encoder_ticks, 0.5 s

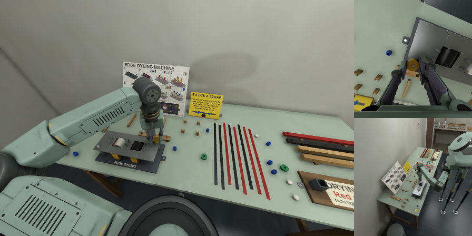R joints -70 97 75 129 75 97 121, 583 31 98, 0 0 -100, 3 100 0, 28. Torso joints 619. Base. Camera 237 -12 552, 71 -11 -70, -15 -99 0
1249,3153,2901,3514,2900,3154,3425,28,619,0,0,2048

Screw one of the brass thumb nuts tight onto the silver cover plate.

1261,3112,2880,3514,2919,3197,3933,0,618,0,0,2048
